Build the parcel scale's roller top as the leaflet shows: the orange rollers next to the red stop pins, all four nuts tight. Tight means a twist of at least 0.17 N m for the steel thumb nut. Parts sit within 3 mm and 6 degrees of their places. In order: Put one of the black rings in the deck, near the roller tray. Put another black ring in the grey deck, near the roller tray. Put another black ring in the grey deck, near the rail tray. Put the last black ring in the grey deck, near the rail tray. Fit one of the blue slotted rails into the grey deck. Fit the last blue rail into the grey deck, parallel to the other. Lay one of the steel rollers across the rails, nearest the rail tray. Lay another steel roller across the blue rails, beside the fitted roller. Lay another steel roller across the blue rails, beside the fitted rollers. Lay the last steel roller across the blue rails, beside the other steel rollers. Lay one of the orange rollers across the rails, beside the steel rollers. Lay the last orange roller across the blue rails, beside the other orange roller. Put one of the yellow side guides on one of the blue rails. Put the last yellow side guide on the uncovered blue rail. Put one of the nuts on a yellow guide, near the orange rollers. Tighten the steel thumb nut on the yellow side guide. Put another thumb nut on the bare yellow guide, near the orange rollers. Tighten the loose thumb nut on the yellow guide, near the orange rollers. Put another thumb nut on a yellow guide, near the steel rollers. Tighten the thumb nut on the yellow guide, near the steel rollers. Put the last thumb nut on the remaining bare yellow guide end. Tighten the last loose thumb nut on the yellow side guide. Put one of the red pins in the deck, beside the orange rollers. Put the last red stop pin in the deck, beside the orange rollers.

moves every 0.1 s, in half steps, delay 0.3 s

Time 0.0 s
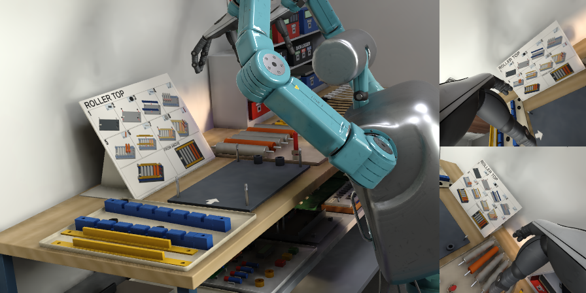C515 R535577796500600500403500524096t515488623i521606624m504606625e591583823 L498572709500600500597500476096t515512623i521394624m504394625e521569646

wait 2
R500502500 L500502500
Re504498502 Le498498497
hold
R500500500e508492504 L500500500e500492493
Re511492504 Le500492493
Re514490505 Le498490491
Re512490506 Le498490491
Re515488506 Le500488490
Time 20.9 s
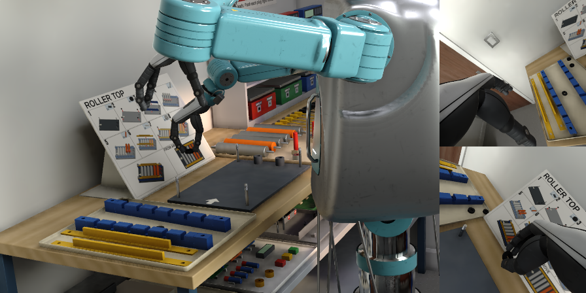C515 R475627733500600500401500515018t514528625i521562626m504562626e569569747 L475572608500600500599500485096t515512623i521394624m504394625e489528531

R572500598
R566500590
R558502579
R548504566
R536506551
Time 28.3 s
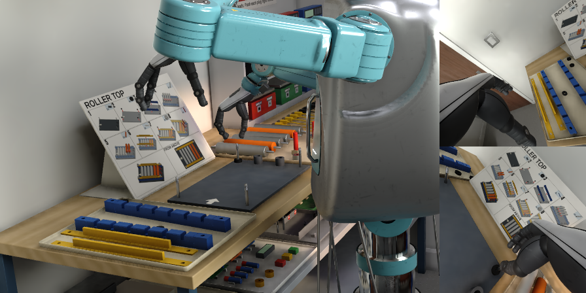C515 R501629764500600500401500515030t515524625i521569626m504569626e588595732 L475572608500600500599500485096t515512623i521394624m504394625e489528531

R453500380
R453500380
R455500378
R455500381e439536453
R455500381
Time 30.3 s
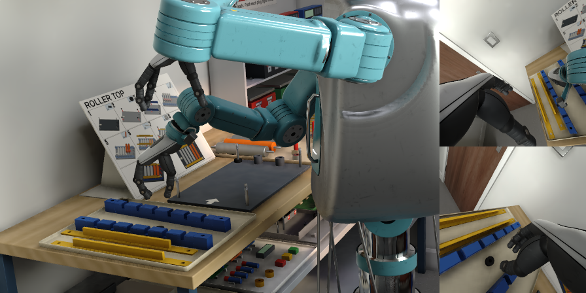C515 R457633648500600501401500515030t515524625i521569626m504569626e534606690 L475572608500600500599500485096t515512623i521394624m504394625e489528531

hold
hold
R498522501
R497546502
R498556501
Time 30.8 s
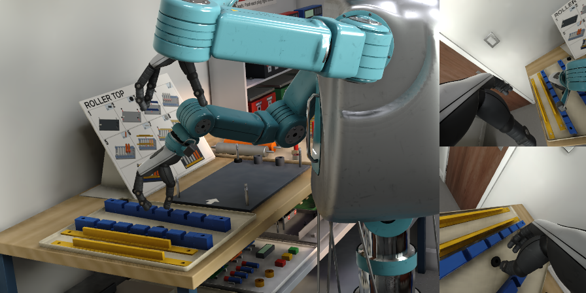C515 R456638647500600500401500515030t515524625i521569626m504569626e535607690 L475572608500600500599500485096t515512623i521394624m504394625e489528531

R498550501
R500540500
R500528500
R500514500
hold
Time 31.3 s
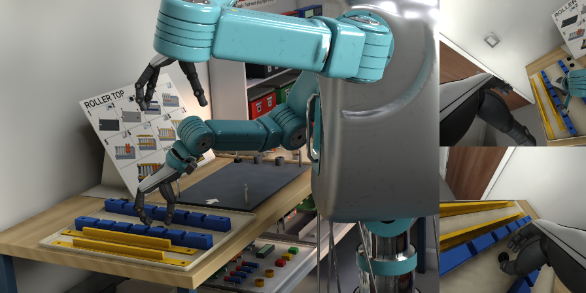C515 R456650647500600500401500515030t515524625i521569626m504569626e537609689 L475572608500600500599500485096t515512623i521394624m504394625e489528531

hold
Rt500503500i500496500m500497500
Rt500506500i500494500m500494500
Ri500494500
Rt500506500i500492500m500494500
Rt500505500i500491499m500494500
Rt500500499i500490499m500499500
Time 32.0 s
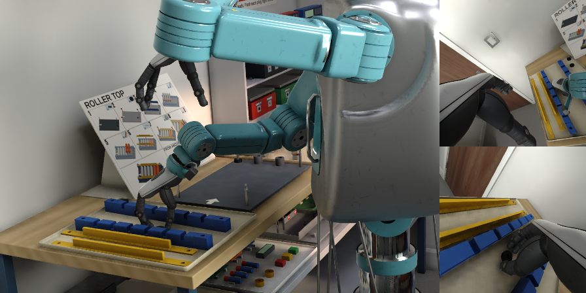C515 R456651647500600500401500515027t515525625i521568626m504566626e538609688 L475572608500600500599500485096t515512623i521394624m504394625e489528531

Rt500500499
Rt500505499i500494498m501497499
R504504499t500507499
R504490499t500506499
R503470500
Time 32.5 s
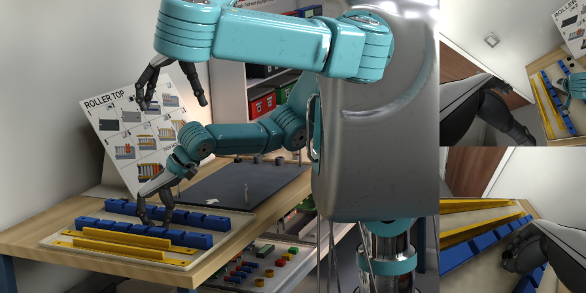C515 R455651647499600500401499515019t515528624i521563627m504562626e538609688 L475572608500600500599500485096t515512623i521394624m504394625e489528531

R500444500t501505499i500496499
R502428503
R512418519
R525416539e496486541
R547438568
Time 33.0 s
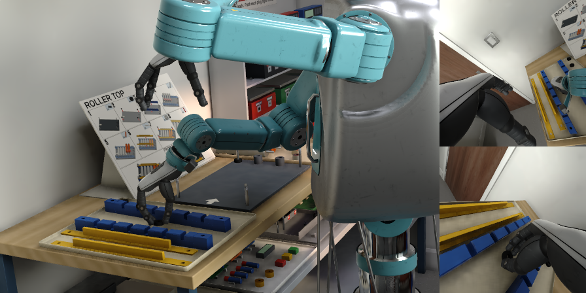C515 R456645647500600500401500515017t515529625i521561626m504561626e537608689 L475572608500600500599500485096t515512623i521394624m504394625e489528531

R563466590
R573488603
R576496606
R579502603
R580502602
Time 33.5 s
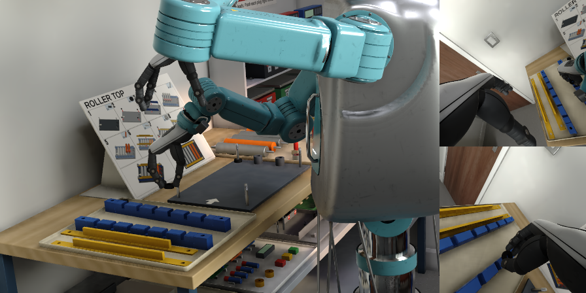C515 R465628660499600500401499515017t515529625i522561626m504561626e541607701 L475572608500600500599500485096t515512623i521394624m504394625e489528531

R584502600e606456593
R585502599
R586502596
R582500591
R572500578e592384565
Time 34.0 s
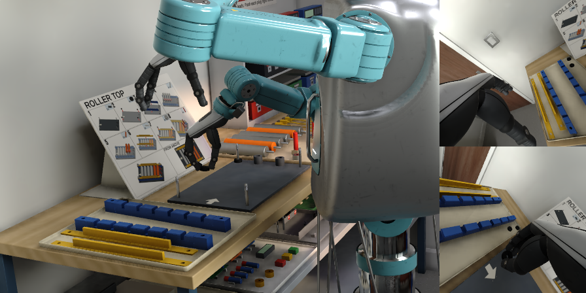C515 R485627687499600500401500515017t515529625i522561626m504561626e566602725 L475572608500600500599500485096t515512623i521394624m504394625e489528531

R561500564e577404539
R554500557e581456501
R562500566e607506459
R580502582e625506440
R593502593e623492431
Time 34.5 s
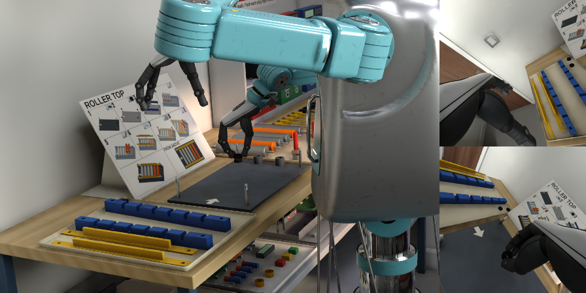C515 R505627708499600500401500515017t515529625i522561626m504561626e593577743 L475572608500600500599500485096t515512623i521394624m504394625e489528531

R596500593e607502419
R593500585e585522410
R587500575e559534415
R576502563e534536429
R563504553e518534444
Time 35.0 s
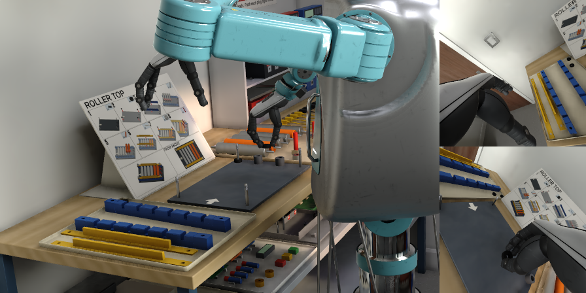C515 R526627729500600499401500515017t515529625i522561626m504561626e622576727 L475572608500600500599500485096t515512623i521394624m504394625e489528531

R550506542e506532458
R537508532502500499500e502522473
R520508520
R508504507
hold
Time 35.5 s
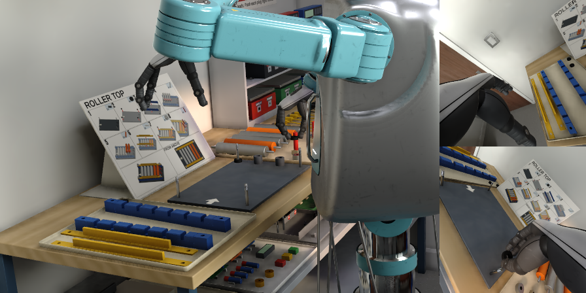C515 R545628745499600500401500515017t515529625i522561626m504561626e631585710 L475572608500600500599500485096t515512623i521394624m504394625e489528531

hold
R497512500
R496524501
R498528501
R500524500
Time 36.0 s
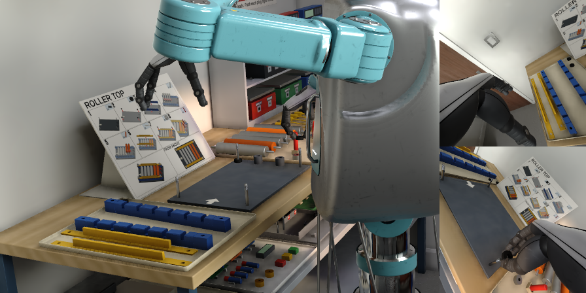C515 R547629747500600500401500515017t515529625i522561626m504561626e632586708 L475572608500600500599500485096t515512623i521394624m504394625e489528531

R500518500
R500512500
R500512500
R500512500
R500510500
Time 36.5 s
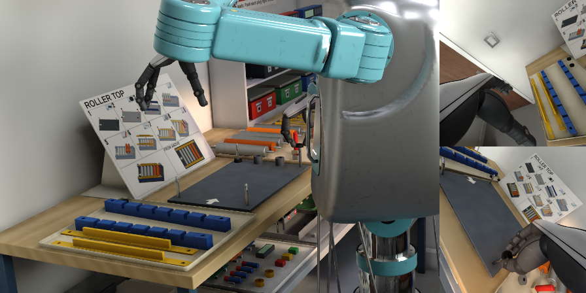C515 R547635747500600500401500515017t515529625i522561626m504561626e631588707 L475572608500600500599500485096t515512623i521394624m504394625e489528531

hold
hold
hold
R498514501
R498530501
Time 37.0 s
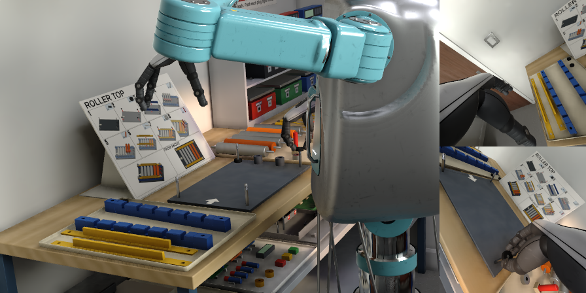C515 R547637747500600500401500515017t515529625i522561626m504561626e630589707 L475572608500600500599500485096t515512623i521394624m504394625e489528531

R500542500
R500546500
R500542500
R500534500
R500520500
